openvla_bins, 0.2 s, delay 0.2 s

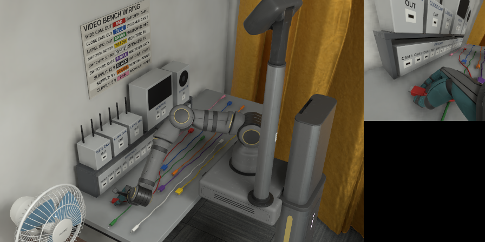R -251 313 1724, -64 59 50, 18 -51 84, 11, tips 14 23 104, 13 56 106, 5 37 62. Base. Camera 1174, 0 -85 -52

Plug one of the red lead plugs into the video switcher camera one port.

128 128 128 128 128 128 0 128 128 128 128 128 128 128 128 128 128 128 128
